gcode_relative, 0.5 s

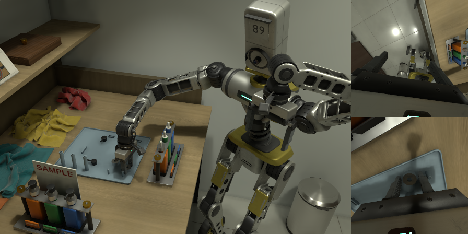R 496 -302 18, 0 0 -100, 90 44 0, 44. L 370 236 443, 0 0 -100, 0 -100 0, 110. Base. Camera 1060 587 977, -57 -61 -55, -74 67 4

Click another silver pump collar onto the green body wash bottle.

T1 G91 G1 X-2.1 Y0.8 Z9.9 A0.0 B0.0 C0.2 S25.3
